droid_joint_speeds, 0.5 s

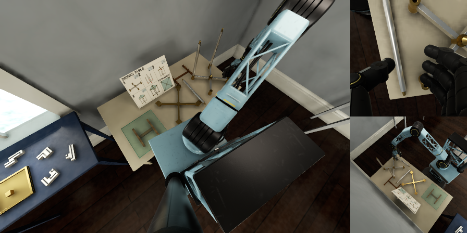R joints 71 51 11 91 -2 52 -60, 395 -589 817, 1 25 -97, 100 -4 0, 49, tips 0 -37 176, 30 36 178, 0 36 178, -30 35 178. Torso joints 487. Base. Camera -8 174 1615, 36 -20 -91, -48 -88 0

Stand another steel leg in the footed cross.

[-0.05, -0.19, -0.10, 0.47, -0.27, -0.65, -0.14, 0.67, 0.000, 0.000, 0.000, 0.000, 0.000, 0.000, 0.000, 0.000, 0.000, 0.000, 0.000, 0.000, 0.000, 0.000, 0.000, 0.000]
